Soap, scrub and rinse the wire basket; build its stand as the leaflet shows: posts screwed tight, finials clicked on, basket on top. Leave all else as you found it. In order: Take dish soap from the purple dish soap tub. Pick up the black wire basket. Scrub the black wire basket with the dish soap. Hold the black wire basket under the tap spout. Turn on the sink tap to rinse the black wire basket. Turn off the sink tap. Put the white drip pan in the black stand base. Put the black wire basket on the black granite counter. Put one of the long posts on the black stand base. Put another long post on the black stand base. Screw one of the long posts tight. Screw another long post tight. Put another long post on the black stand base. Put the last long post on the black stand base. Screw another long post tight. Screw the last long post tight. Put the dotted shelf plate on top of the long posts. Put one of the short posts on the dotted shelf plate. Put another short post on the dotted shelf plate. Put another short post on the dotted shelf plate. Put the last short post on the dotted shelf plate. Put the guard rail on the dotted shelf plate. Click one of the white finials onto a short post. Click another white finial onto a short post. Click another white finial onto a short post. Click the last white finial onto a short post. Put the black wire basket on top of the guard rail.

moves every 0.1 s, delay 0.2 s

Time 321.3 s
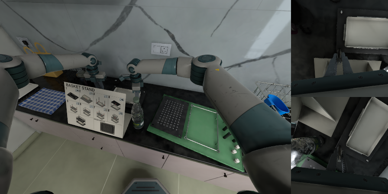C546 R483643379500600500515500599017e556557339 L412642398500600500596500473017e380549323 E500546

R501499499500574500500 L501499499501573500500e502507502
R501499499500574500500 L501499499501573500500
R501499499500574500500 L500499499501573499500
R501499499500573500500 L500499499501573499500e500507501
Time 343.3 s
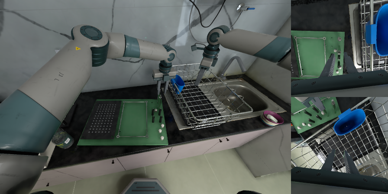C546 R578605380500600500550500586034e628538310 L524628378500600500599500517034e452535337 E500546

L499535499e508525502
L500531498e508522501
L499526499e508520501
L499517499e505514500
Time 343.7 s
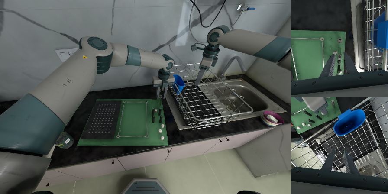C546 R578605380500600500550500586034e628538310 L524639378500600500599500517034e454542338 E500546

hold
hold
hold
hold
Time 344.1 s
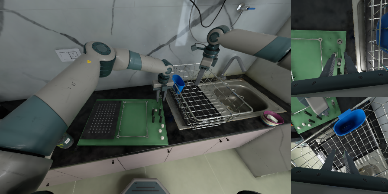C546 R578605380500600500550500586034e628538310 L524644378500600500599500517034e455545338 E500546

hold
hold
L498498499
hold
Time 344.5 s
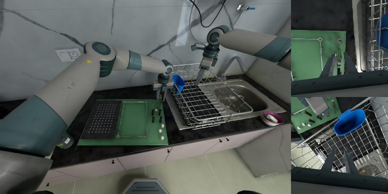C546 R578605380500600500550500586034e628538310 L524644378500600500599500517034e455545338 E500546

hold
hold
L498499499500500500466
hold
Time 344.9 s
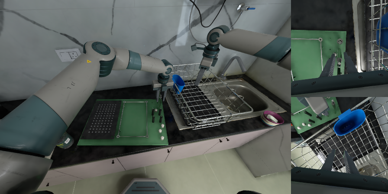C546 R578605380500600500550500586034e628538310 L523644378500600500599500517034e455544338 E500546

hold
hold
L499499498
hold
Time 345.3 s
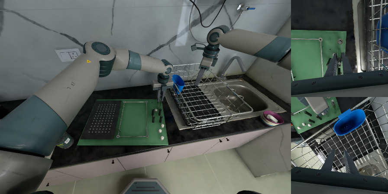C546 R578605380500600500550500586034e628538310 L523644378500600500599500517017e454545338 E500546

L499497498
L499485498
L497472500500501500500
L489461504500503500500
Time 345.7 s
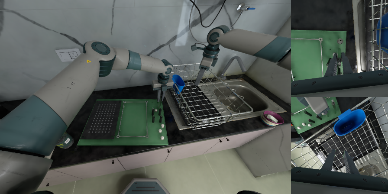C546 R578605380500600500550500586034e628538310 L523643378500600500599500517017e454544338 E500546

R496498499 L477460509500506500500
R484499502 L462469517500507500500e473485501
R469500505 L450480523500508500500e466493502
R453501509 L442490527500508500500e463499502
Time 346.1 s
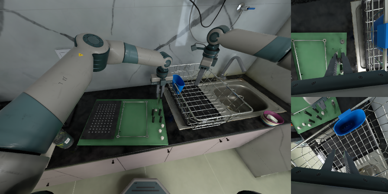C546 R577605380500600500550500586034e627538311 L518631381500600501599500512017e448537338 E500546

R442502512 L439494529500508500500e463504502
R436502513 L439495529500508500500e465506501
R434502513 L439495528500508500500e467506500
R434502513 L440494528500508500500
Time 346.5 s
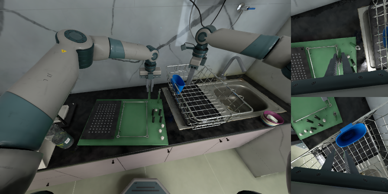C546 R561606384500600500550500586034e617538319 L499629390500600500600500503017e435536338 E500546

R434502513 L440494528500508500500
R433503514 L440494529500508500500
R435507513e442505525 L439495528500508501500
R446521511501500500500e451512520 L439495528501508501500
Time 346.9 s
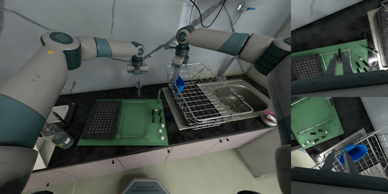C546 R540607389500600499550501586034e600538329 L480627400500600500600499494017e424538338 E500546

R461535507e463519515 L442495527501507501500
R478541503 L451495523501506500500
R491538500 L463496517500505500500
R498524499 L477497510
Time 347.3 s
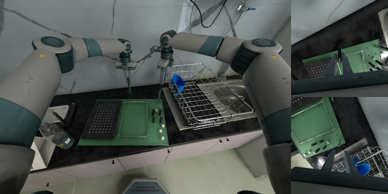C546 R525616392501600500550500586034e588543334 L461626410500600500599500485017e418541337 E500546

R501512499
hold
hold
hold
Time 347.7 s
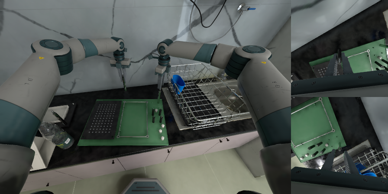C546 R524623392500600500550500586034e587547334 L455626413500600500598500482017e417543337 E500546

hold
hold
hold
L502499497
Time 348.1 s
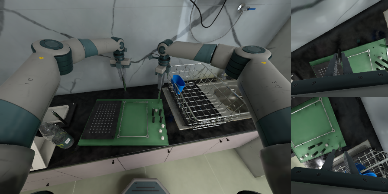C546 R524623392500600500550500586034e587547334 L455626413500600500598500482017e417543337 E500546

hold
hold
hold
hold
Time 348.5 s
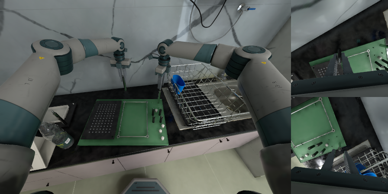C546 R524623392500600500550500586034e587547334 L456626412500600500598500482017e417543337 E500546

R500513499
R501528499
R501542499
R501545500e492526503
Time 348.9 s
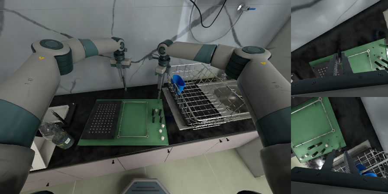C546 R524626392500600500550500586034e587549335 L456626412500600500598500482017e417543337 E500546

R500543499 Le507501501
R500537499
R499525498
hold
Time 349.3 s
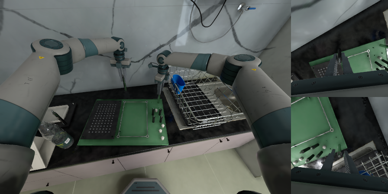C546 R524641392500600500550500586034e586556335 L456626412500600500598500482017e417542337 E500546

hold
hold
hold
R500499499500500500466
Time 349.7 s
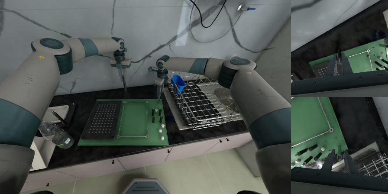C546 R524644392500600500550500586034e585558335 L456626412500600500598500482017e417542337 E500546

hold
hold
hold
hold
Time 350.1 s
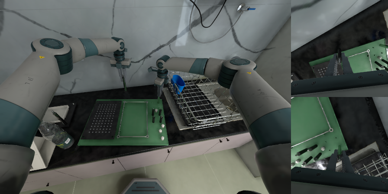C546 R524644392500600500550500586017e585558335 L456626412500600500598500482017e417542337 E500546

hold
R500492499500499500500
R500479499500498500500
R500468499500493500500
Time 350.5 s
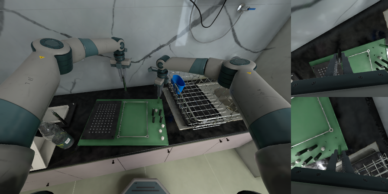C546 R524644392500600500550500587016e585558335 L456626412500600500598500482017e417542337 E500546

R501465499500487500500
R501469500500481500500
R501475505500479500500
R501482510500478500500
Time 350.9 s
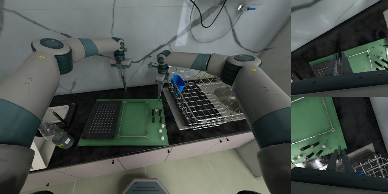C546 R524633393500600500536500593016e586553335 L456626412500600500598500482017e417542337 E500546

R501487515500478500500
R501490517500477500500
R501492518501477500500
R502493519501477500500
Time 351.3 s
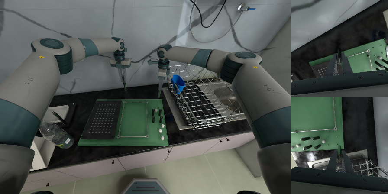C546 R525629397500600499515501599016e584552336 L456626412500600500598500482017e417542337 E500546

R502493519501477500500e478499505 L500498498e506506502
R502493519501478500500 Le506504501
R502492519501478500500
R501493517501480499500
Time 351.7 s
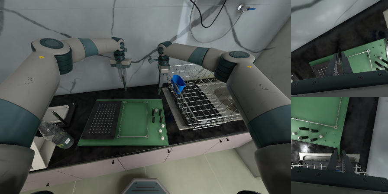C546 R525627404500600500488500599016e578551337 L456626412500600500598500482017e417542337 E500546

R501494514501483499500
R500496509501488500500
hold
R501498501
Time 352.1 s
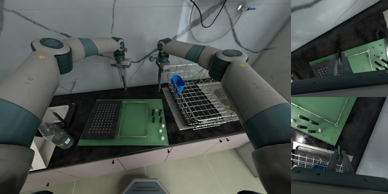C546 R526626409500600500468500595016e573551338 L456626412500600500598500482017e417541337 E500546

hold
hold
hold
hold
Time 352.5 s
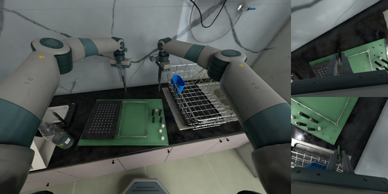C546 R526626410500600500466500594016e573551338 L456626412500600500598500482017e417541337 E500546

B499506501
B498517503
B496530505
B494541507
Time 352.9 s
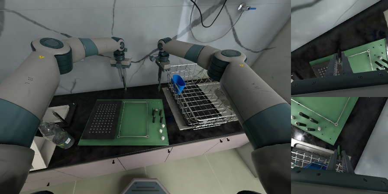C546 R525626410499600500466499594016e571551337 L455626412499600500598500482017e415541337 E500546

L493499498501500499500 B493551509
R497498497500500499500 B492558511
B491564511
B490566511
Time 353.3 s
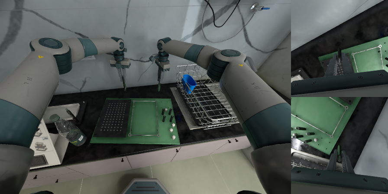C546 R525626410500600500466499594016e572551338 L455626412500600500598500482017e416541337 E500546

B490567511
R500498498 B491565512
B492561511
B493553510
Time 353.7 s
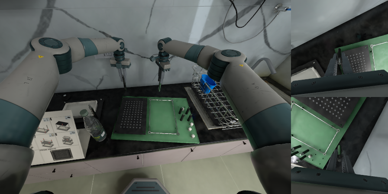C546 R526626410500600500466500594016e573551338 L456626412500600500598500482017e417541337 E500546

B493545508
B495534506
B497523504
B499510503
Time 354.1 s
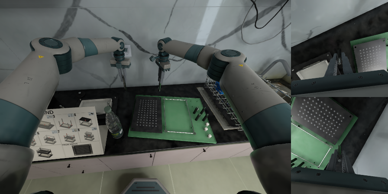C546 R527626410501600500466500594016e575551338 L457626412501600500598499482017e419541337 E500546

B499508502
B499515502
B499528504
B498540507
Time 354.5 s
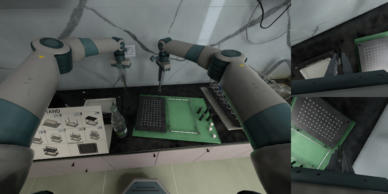C546 R526626410499600500467500594016e571551337 L455626412500600500598501482017e415541337 E500546

R491497498 B497551509
B497559510
B497564510
B497567511
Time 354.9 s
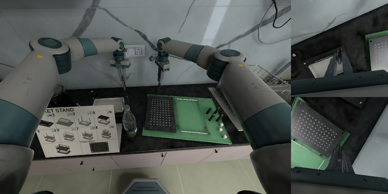C546 R525626410500600500466500594016e572551338 L455626412500600500598500482017e416541337 E500546

B496567511
B496565511
B497560511
B497554510
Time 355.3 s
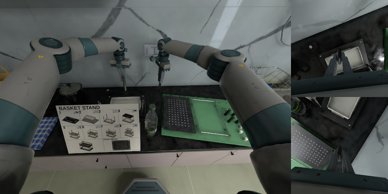C546 R526626410500600500466500594016e573551337 L456626412500600500598500482017e417541337 E500546

B498545508
B498534506
B499521504
B499509501
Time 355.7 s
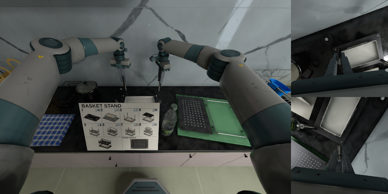C546 R527626410501600500466500594016e575551338 L457626412501600500598499482017e419541337 E500546

hold
hold
hold
hold
